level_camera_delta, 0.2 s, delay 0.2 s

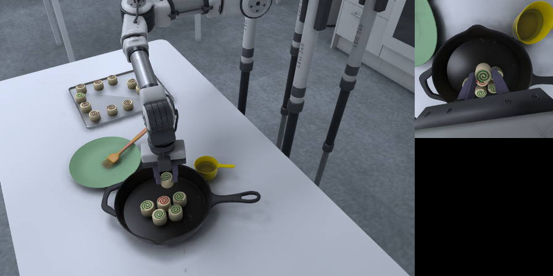R -112 760 654, 1 100 0, 99 -1 15, 36. Base. Camera 1590, 0 68 73, 100 0 0

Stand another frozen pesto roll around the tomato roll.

R500524500500500500499 B500500500
